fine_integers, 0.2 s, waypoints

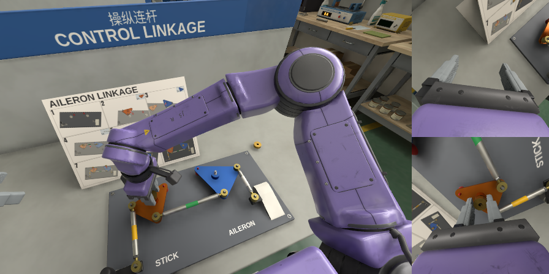R 388 41 73, 0 0 -100, -92 40 0, 30. L 492 367 149, 32 -42 -85, -79 -61 0, 94. Base. Head -20 46. Camera 126 -28 542, 65 -24 -72, -34 -94 0
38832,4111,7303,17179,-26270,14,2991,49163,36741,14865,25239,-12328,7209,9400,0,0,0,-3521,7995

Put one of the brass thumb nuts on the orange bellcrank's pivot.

38838,4123,7303,17237,-26239,6,3991,49175,36754,14847,25240,-12330,7207,9400,-7,0,-6,-3517,7997
